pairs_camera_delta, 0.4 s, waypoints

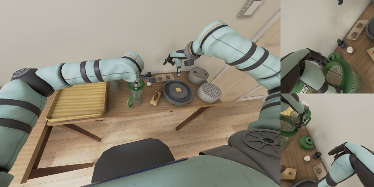R 152 -121 461, -2 57 82, -53 -70 47, 61, tips 13 -11 103, 13 89 104, 5 37 62. L -19 -59 491, -2 57 82, -4 82 -57, 60, tips 13 -2 105, 18 -74 106, 3 -74 105. Base. Camera 564, 2 -57 -82

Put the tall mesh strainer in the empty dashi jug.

R: position x=+0 y=+0 z=+0 rotation rx=-0.1 ry=+0.0 rz=+0.0 grip=-1 thumb thumb_x=+0 thumb_y=+0 thumb_z=+0 index index_x=+1 index_y=+0 index_z=+0 middle middle_x=+0 middle_y=+0 middle_z=+0 | L: position x=-1 y=+14 z=+20 rotation rx=+0.1 ry=+0.0 rz=+0.0 grip=-15 thumb thumb_x=+1 thumb_y=-16 thumb_z=+0 index index_x=+0 index_y=+9 index_z=+0 middle middle_x=+0 middle_y=+6 middle_z=-1 | base forward=+0 left=+0 turn_left=+0.0
